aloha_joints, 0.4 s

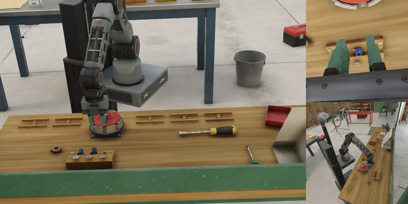R joints 74 28 105 0 47 -12, 182 -433 909, 0 0 -100, 89 46 0, 30. Torso joints 474. Base. Camera 1025 -1490 1740, -43 76 -49, 88 47 -4
[1.296, 0.481, 1.835, -0.002, 0.821, -0.206, 0.32, 0.474, 0.000, 0.000, 0.000]

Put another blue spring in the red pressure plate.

[1.294, 0.705, 1.497, -0.002, 0.932, -0.205, 0.32, 0.474, 0.000, 0.000, 0.000]
